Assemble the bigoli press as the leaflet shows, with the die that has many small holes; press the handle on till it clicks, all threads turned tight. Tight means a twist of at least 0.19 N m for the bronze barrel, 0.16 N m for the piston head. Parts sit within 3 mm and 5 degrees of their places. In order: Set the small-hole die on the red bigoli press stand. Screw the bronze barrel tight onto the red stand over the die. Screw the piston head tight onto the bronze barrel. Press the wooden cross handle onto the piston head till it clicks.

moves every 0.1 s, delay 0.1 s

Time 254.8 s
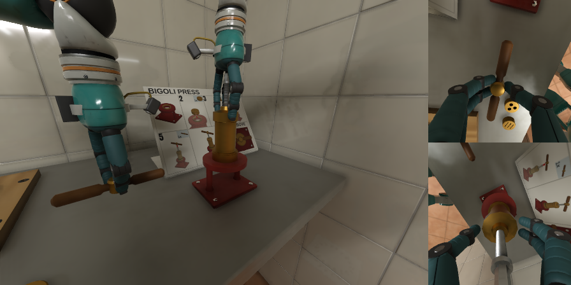C518 R508506331499600501470498595065t500458645i512540646m488540647e574450295 L461530299500600500570500428014t500515645i512485647m488482646e391459278 E500517

R501500500501442500500
R500501500500443500500e499504501
R500500501500443499500
R500499501501442500500
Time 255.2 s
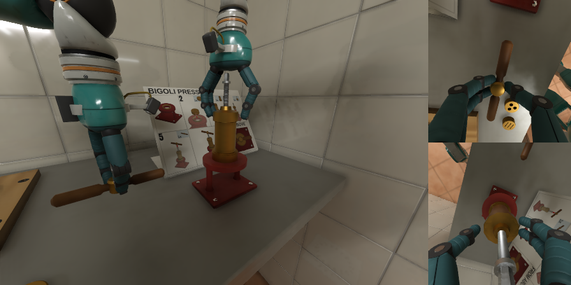C518 R508506331498600500409498540065t500458645i512540646m488540647e574452295 L461530299500600500570500428014t500515645i512485647m488482646e390459278 E500517

R500500501501442500500
R500500501500442500500e497502501
R500500500500442500500
R500500500501443500500
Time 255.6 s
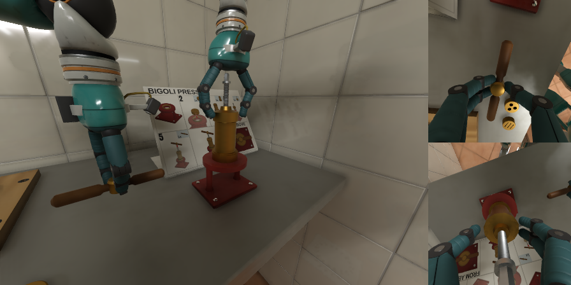C518 R508506332499600499410498457065t500458645i512540646m488540647e573453295 L461530299500600500570500428014t500515645i512485647m488482646e390459278 E500517

R499500501501444500500
R499500501500454499500e495501501
R500500500500467500500
R500500500500482500500
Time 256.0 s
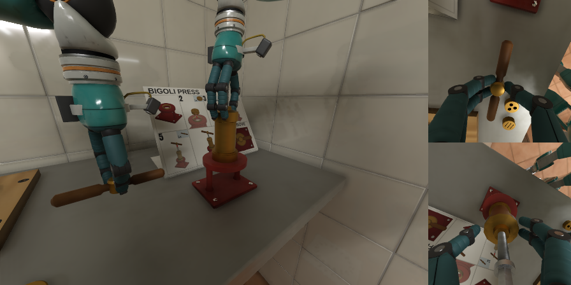C518 R508506332500600498462498407065t500458645i512540646m488540647e572455296 L461530299500600500570500428014t500515645i512485647m488482646e390459278 E500517

R500500500
hold
Lt500490496i500506498
Rt500504500i500496500m500496500
Rt500505500i500495500m500495500
Rt500505500i500495500m500495500
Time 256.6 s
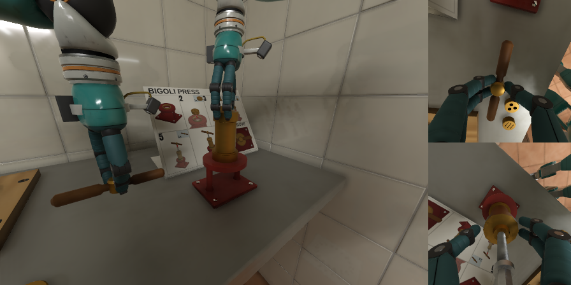C518 R508506332500600498472498404064t500459645i512540646m488540647e572455296 L461530299500600500570500428014t500515645i512486647m488482646e390459278 E500517

Rt500505500i500495500m500495500
Rt500505500i500495500m500501500
Rt500501500i500501500m500501500
Rt500511498i500491498m500490498
Rt500523494i500481496m500480496
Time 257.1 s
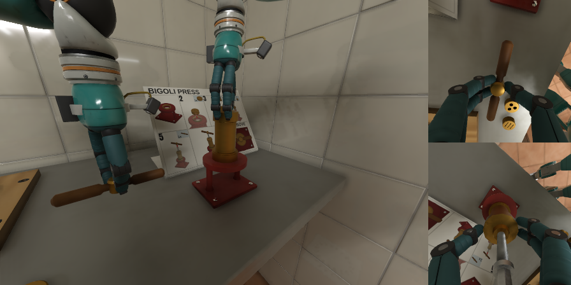C518 R508506332500600498471498404054t500465645i512536646m488537647e572455296 L461530299500600500570500428014t500515645i512486647m488482646e390459278 E500517

R500500500500502500500t500532489i500473493m500473493
R500500500500512500500
R500500500500525500500t500532488i500473493m500473493
R501500499500540500500e503495499
R501500499500551500500t500532489
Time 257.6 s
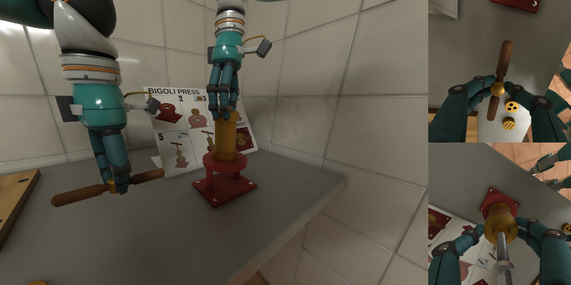C518 R508506332500600498454498411051t500467645i512534646m488535646e572455296 L461530299500600500570500428014t500515645i512486647m488482646e390459278 E500517

R501500499500556500500
R500500499500557500500
R500500499500557500500e503494498
R500500499500558500500
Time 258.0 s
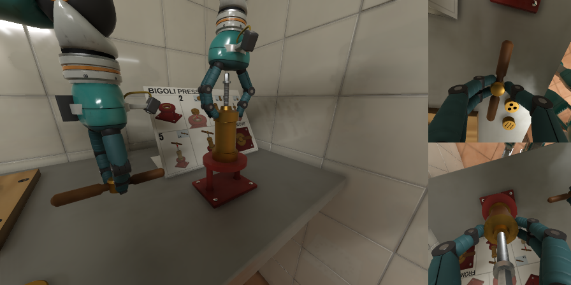C518 R508506331499600499405498470051t500467645i512534646m488535646e574454295 L461530299500600500570500428014t500515645i512486647m488482646e390459278 E500517

R500500499499558500500
R500500499499558500500e501495499
R500500499500558500500
R500500499500558500500
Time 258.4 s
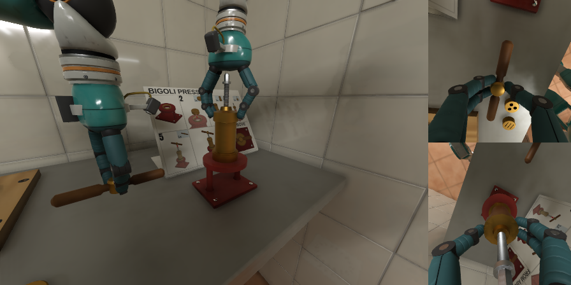C518 R508506331498600500415498553051t500467645i512534646m488535646e574451295 L461530299500600500570500428014t500515645i512486647m488482646e391459278 E500517

R500500499499558500500e498494499
R500500500499558500500
R500500500500557500500
R500500500500557500500e498494499
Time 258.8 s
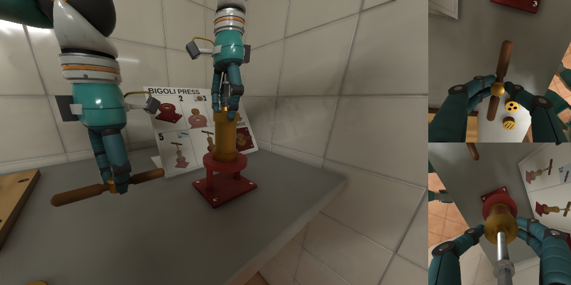C518 R507507331499600501485498599051t500467645i512534646m488535646e574449294 L461530299500600500570500428014t500515645i512486647m488482646e391459278 E500517

R500500500499558500500
R500500500499557500500
R500500500499558500500e496493499
R500500500499558500500
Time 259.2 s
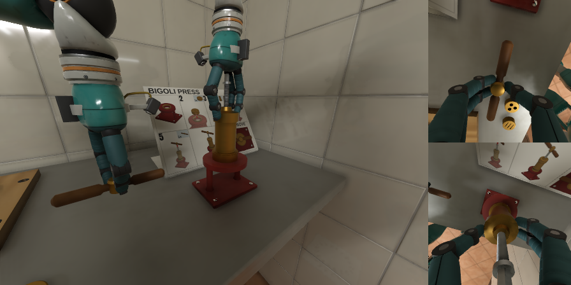C518 R507507331501600502564498576051t500467645i512534646m488535646e572447294 L461530299500600500570500428014t500515645i512486647m488482646e391459278 E500517

R500500500499558500500
R501500500500555500500
R501500500500546501500e500493498
R500500499500534501500
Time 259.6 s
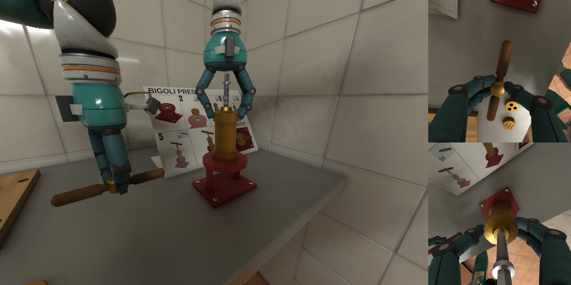C518 R507507332502600501600498503051t500467645i512534646m488535646e570445294 L461530299500600500570500428014t500515645i512486647m488482646e391459278 E500517

R500500499499518500500
R500500499499506500500
hold
hold
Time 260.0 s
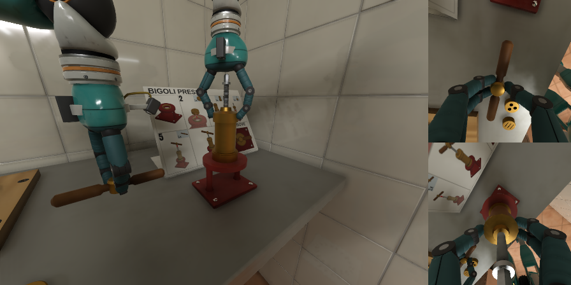C518 R507507332502600500596498471051t500467645i512534646m488535646e570443294 L461530299500600500570500428014t500515645i512486647m488482646e391459278 E500517

R500500499500499501500t500525493i500480496m500479496
Rt500509498i500493499m500493499
Rt500499500i500501500m500501500
R499500499500497500500t500498500i500502500m500502500
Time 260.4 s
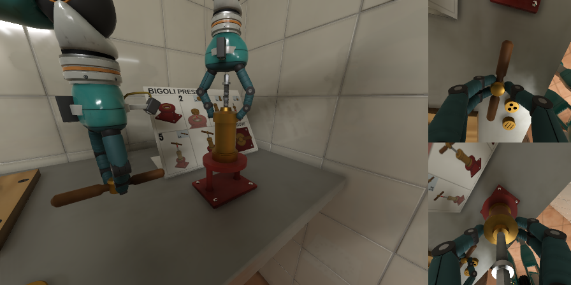C518 R507507332502600500596498471052t500466645i512534646m488536646e570443294 L461530299500600500570500428014t500515645i512486647m488482646e390459278 E500517

R499500499500488500500t500498500i500503500m500503500
R500500499500477500500t500497500i500504500m500504500
R501500499501463500500t500494500i500505500m500505500
R501499499501452500500i500503500m500502500
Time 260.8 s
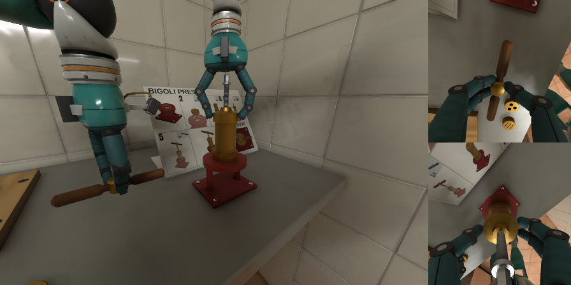C518 R507507332502600500600498495059t500462645i512538646m488539646e570444294 L461530299500600500570500428014t500515645i512486647m488482646e391459278 E500517

R501500499500446500500e504503500
R501500499500445500500
R501500500500445500500
R501500500500445500500
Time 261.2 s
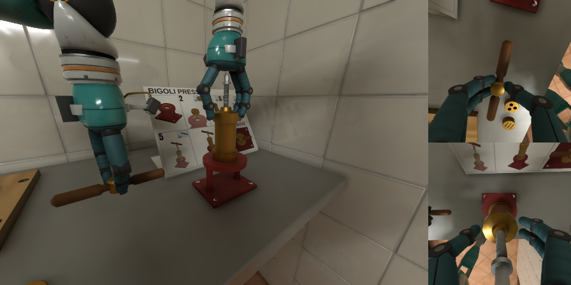C518 R508506331501600501580498560065t500458645i512541646m488541646e572446294 L461530299500600500570500428014t500515645i512486647m488482646e391459278 E500517

R501500500500445500500e503504500
R501500500501446500500
R501500500501446500500
R501501500500445500500e502505501
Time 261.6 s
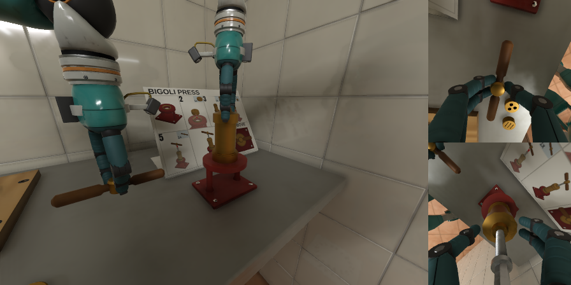C518 R508507331499600502501498600065t500458645i512541646m488541646e574449294 L461531299500600500570500428014t500515645i512486647m488482646e391459278 E500517

R500499500500445500500
R500500500500445500500
R500500500501446500500e500504501
R501500501501445500500
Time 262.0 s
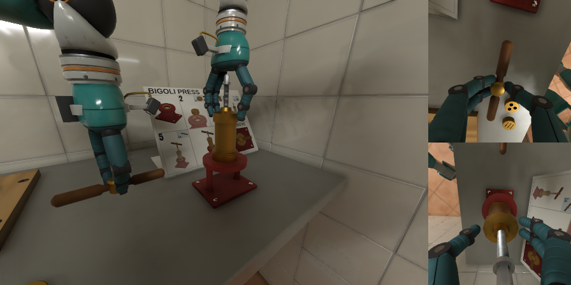C518 R508507331498600501428498569065t500458645i512541646m488541646e574451295 L461530299500600500570500428014t500515645i512486647m488482646e391459278 E500517

R501500501501445499500
R500501500500445499500e498503501
R499500500500446500500
R499500501500446500500
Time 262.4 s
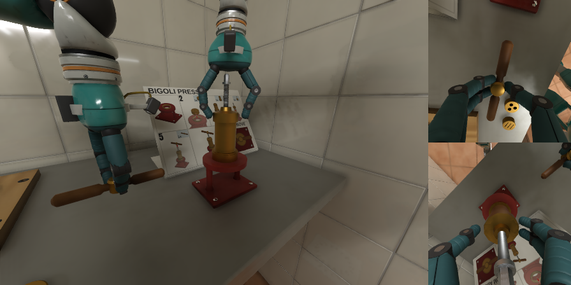C518 R508507331499600500400499505065t500458645i512541646m488541646e574453295 L461530299500600500570500428014t500515645i512486647m488482646e390459278 E500517

R500499501501445500500
R500500500500445500500e498501500
R500500500500445500500
R499500501501447500500
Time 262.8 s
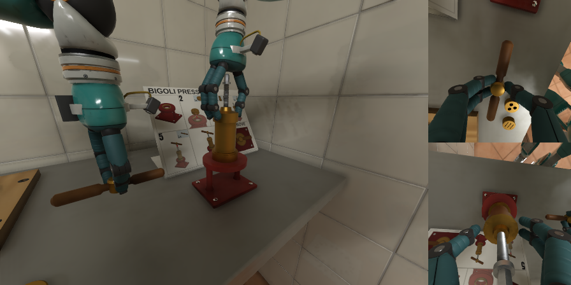C518 R508506332499600498427498431065t500458645i512541646m488541646e573454295 L461530299500600500570500428014t500515645i512486647m488482646e390459278 E500517

R500501500501457500500
R500500500500469500500
R500500500500483500500
hold
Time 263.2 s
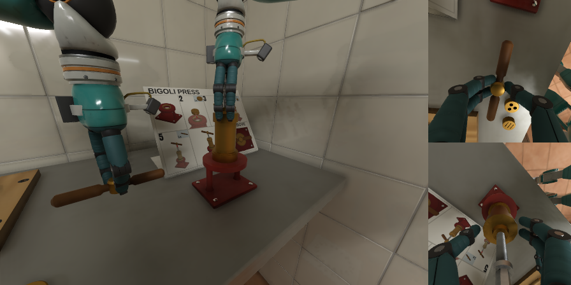C518 R508507332500600498486498401065t500458645i512541646m488541646e572456296 L461530299500600500570500428014t500515645i512486647m488482646e390459278 E500517

hold
hold
Rt500505500i500495500m500495500
hold
Rt500505500i500495500m500495500
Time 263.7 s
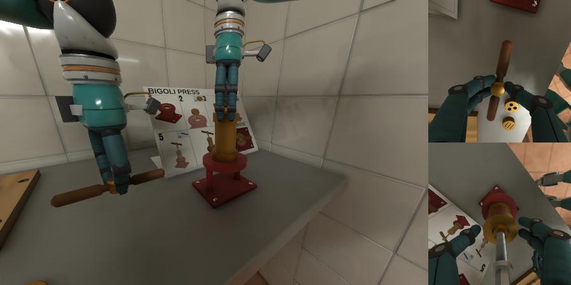C518 R508507332500600498488498401064t500459645i512540646m488540646e572456296 L461530299500600500570500428014t500515645i512486647m488482646e391459278 E500517

Rt500505500i500495500m500495500
Rt500505500i500495500m500495500
Rt500500501i500500501m500499500
Rt500512498i500491499m500491499
Rt500524493i500482496m500482496
Rt500533488i500474492m500474493
Ri500475493
R500500500500506500500t500533489i500473493m500473493e499496500
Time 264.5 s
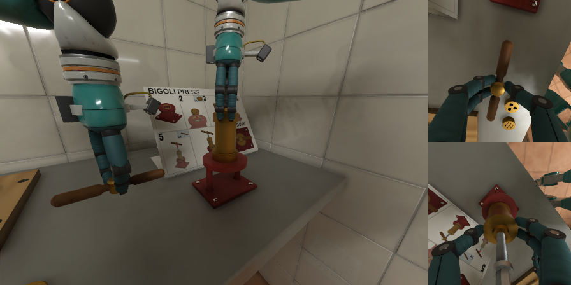C518 R508507332500600498488498401050t500466645i512533646m488535646e572456296 L461530299500600500570500428014t500515645i512486647m488482646e391459278 E500517

R500500500500517500500
R500500499500532500500
R500500499500546500500
R500500499499553500500e502496499
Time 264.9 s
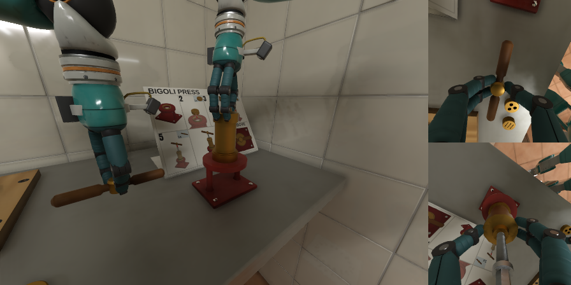C518 R508507332500600498455498411050t500466645i512533647m488534646e573455296 L461530299500600500570500428014t500515645i512486647m488482646e390459278 E500517

R500500499499556500500
R500500499500557500500
R500500500500558500500e502495499
R500500500499557500500
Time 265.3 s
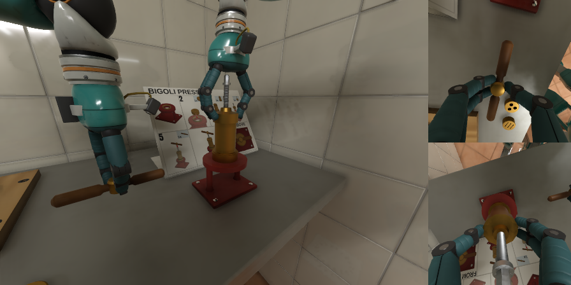C518 R508507331499600499404498472050t500466645i512533647m488534646e574454295 L461530299500600500570500428014t500515645i512486647m488482646e391459278 E500517

R500500500499557500500
R500500500500558500500
R500500500500557500500e500493499
R500500500500557500500
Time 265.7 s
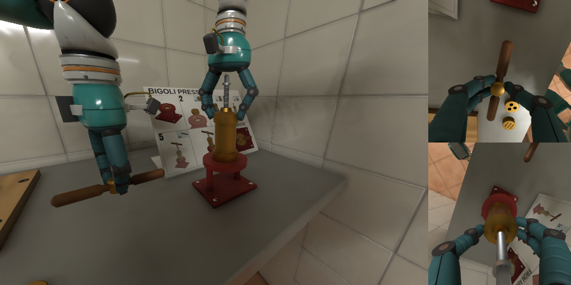C518 R508507331499600501416499554050t500467645i512533647m488534646e574453295 L461530299500600500570500428014t500515645i512486647m488482646e391459278 E500517

R500500500500557500500
R500500500500557501500
R500500501500556501500e499493499
R500500501499557500500
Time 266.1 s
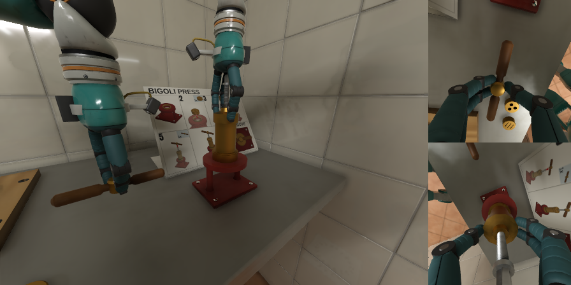C518 R507507331499600502484498599050t500467645i512534647m488535646e574450295 L461530299500600500570500428014t500515645i512486647m488482646e391459278 E500517

R501500501499557500500
R501500500500557500500
R501500500500557500500e497493499
R501500500499553500500
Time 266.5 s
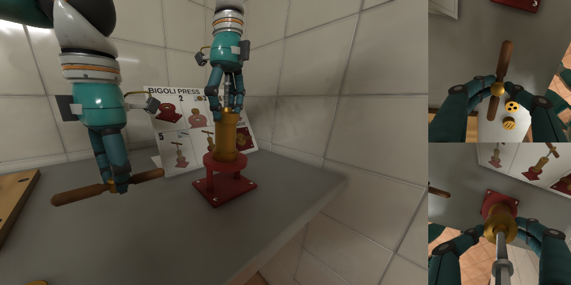C518 R507507331501600502563498577050t500466645i512533647m488534646e573448294 L461530299500600500570500428014t500515645i512486647m488482646e391459278 E500517

R501500500499546500500
R501500500499535500500
R501500499500524500500
R501500499500513500500
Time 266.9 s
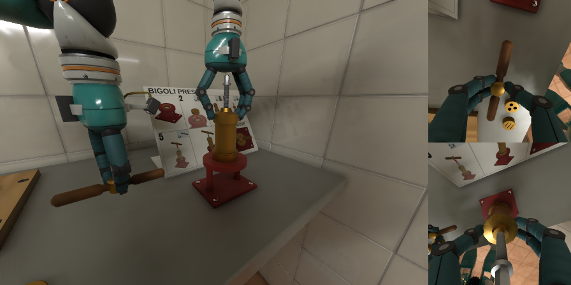C518 R507507332502600501596498528050t500466645i512533647m488534646e571446294 L461530299500600500570500428014t500515645i512486647m488482646e391459278 E500517

R501500499500507500500
R501500499e500496499
hold
hold
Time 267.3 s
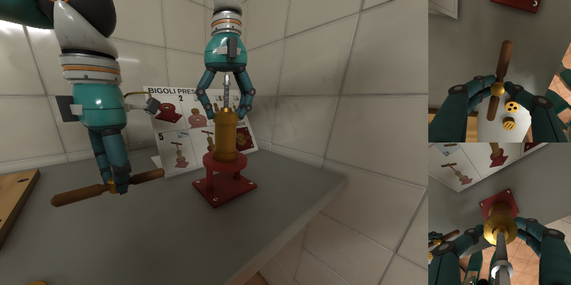C518 R507507332502600502598498521050t500466645i512532647m488535646e571445294 L461530299500600500570500428014t500515645i512486647m488482646e391459278 E500517

hold
Rt500517496i500487497m500486498
Rt500501500i500500501m500499500
Rt500499500i500501500m500501500
Rt500498500i500503500m500503500
Rt500497500i500503500m500504500
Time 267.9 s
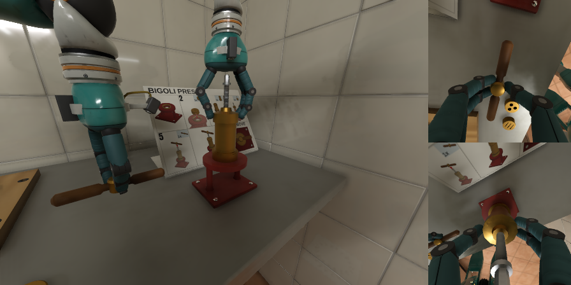C518 R507507332502600501598498520054t500464645i512534647m488536647e571445294 L461530299500600500570500428014t500515645i512486647m488482646e390459278 E500517

Rt500493500i500509500m500507500
Rt500493500i500508499m500505500
Rt500496500i500505499
hold
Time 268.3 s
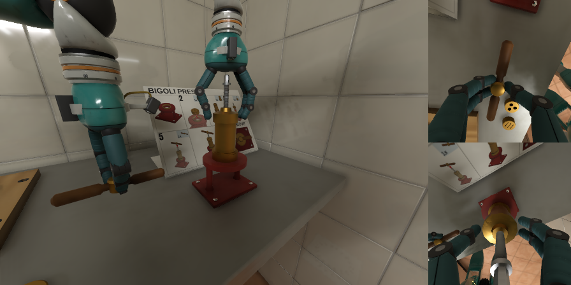C518 R507507332502600501598498520067t500458645i512541647m488542647e571445294 L461530299500600500570500428014t500515645i512486647m488482646e390459278 E500517

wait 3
R500496500
R500490500
R500480500 L501497500
R500467500 L501491501
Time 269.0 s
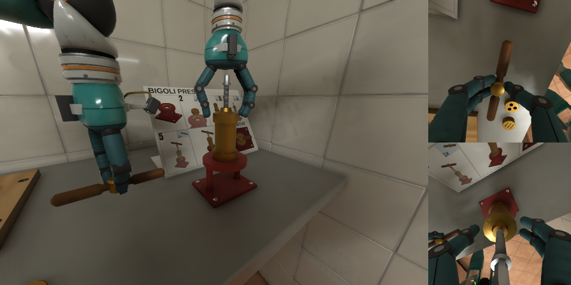C518 R507505332502600501598498520069t500456645i512543646m488542647e571444294 L461530299500600500570500428014t500515645i512486647m488482646e390459278 E500517

R500455499 L504481503
R500447499 L509470507
R508448498e499475491 L516462510
R522455496e512478490 L521457514
